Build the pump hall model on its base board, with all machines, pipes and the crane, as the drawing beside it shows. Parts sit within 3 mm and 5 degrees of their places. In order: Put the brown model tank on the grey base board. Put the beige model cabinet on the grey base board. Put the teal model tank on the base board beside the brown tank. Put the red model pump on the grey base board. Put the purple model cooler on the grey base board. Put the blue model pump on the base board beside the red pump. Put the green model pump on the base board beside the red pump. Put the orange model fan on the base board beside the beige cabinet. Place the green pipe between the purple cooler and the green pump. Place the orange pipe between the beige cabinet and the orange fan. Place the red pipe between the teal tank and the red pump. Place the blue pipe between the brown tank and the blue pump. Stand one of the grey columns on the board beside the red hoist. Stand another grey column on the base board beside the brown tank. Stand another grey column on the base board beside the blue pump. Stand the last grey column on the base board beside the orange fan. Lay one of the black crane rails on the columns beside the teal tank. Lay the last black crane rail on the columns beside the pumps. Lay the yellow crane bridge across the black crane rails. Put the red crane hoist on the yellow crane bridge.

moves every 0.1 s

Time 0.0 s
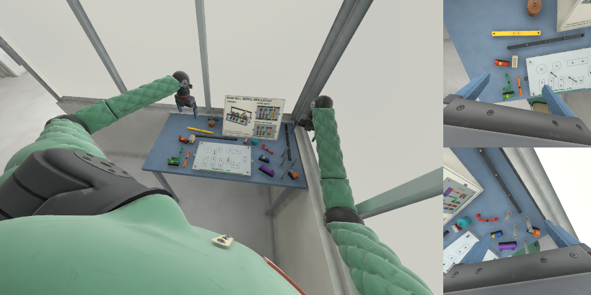C552 R617662396500600500587500451110e612649277 L449650431500600500587500450110e356600344

R500498498 L500498498
B500501500
B500504500
B500509500
B500514500
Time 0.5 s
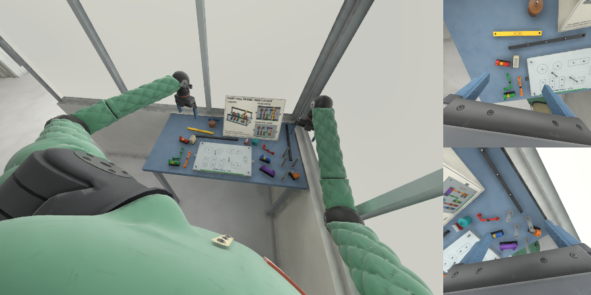C552 R617662397500600500587500451110e612649277 L448650432500600500587500450110e355600344

B500519500
L499499499 B501523500
B501527500
B501531500
B500535501
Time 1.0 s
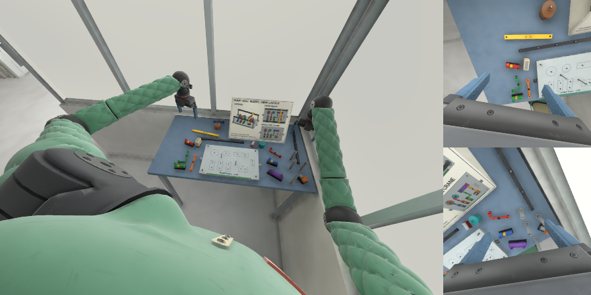C552 R617662397500600500587500451110e613649276 L448650431500600500587500450110e357600343

B500537501
B501541500
B501544500
B501547501
B501548501
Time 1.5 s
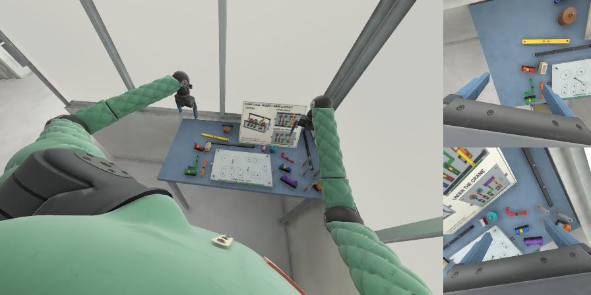C552 R617662397500600500587500451110e614649276 L448650431500600500587500450110e358600343

B501549500
B501550500
B501551501
R501499498 B500551501
B500551500
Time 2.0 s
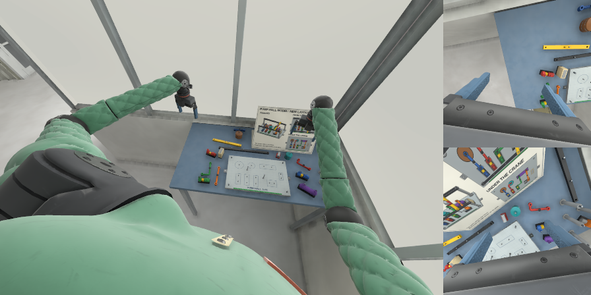C552 R617662396500600500587500451110e614649275 L449650431500600500587500450110e358600343

B501549500
B501548501
B501547501
B501544500
R501498498 B501543500
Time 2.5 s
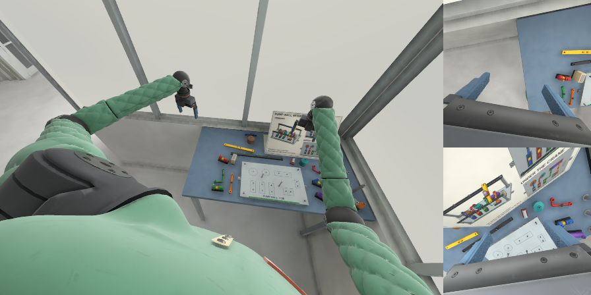C552 R618662396500600500587500451110e614649275 L449650431500600500587500450110e358600343

B501540500
B501535501
B500532501
B500528500
B500524500
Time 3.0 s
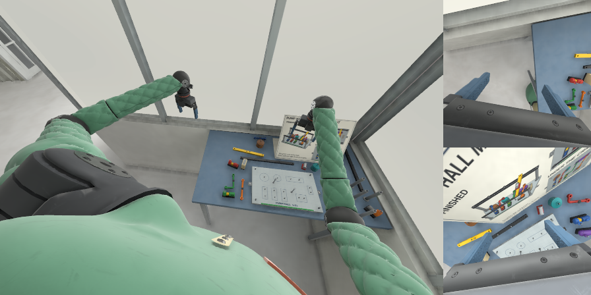C552 R618662396500600500587500451110e614649276 L449650431500600500587500450110e358600343

B501520500
B501516500
B500511500
B500506500
hold
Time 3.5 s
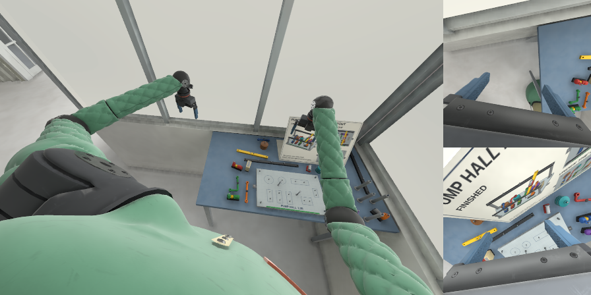C552 R618662396500600500587500451110e613649276 L449650431500600500587500450110e357600343

hold
hold
hold
hold
R496498489
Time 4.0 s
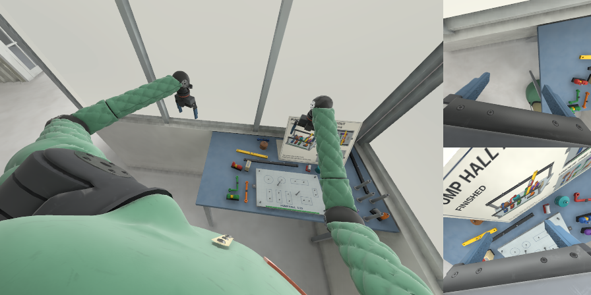C552 R617662396500600500587500451110e612649277 L448650431500600500587500450110e356600344

R493498476e504508487 L500498498
R490499461e523507472
R487499451e537502463
R487499450e538499462
R486500455e529499468
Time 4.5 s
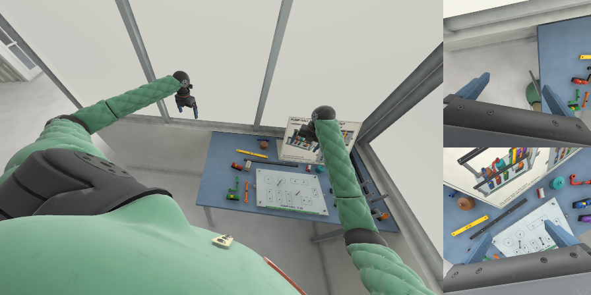C552 R611662376501600500587499451110e624653260 L449650431500600500587500450110e356600344

R489499467e519499479
R492499478e511499488
R496499488
R499499495
hold
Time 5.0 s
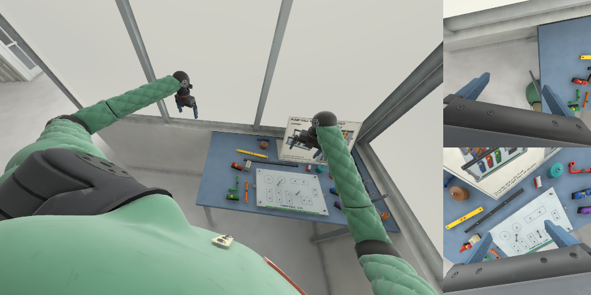C552 R609662368500600500587500451110e631653252 L449650431500600500587500450110e356600344

hold
hold
hold
R500498498
R500497498
hold
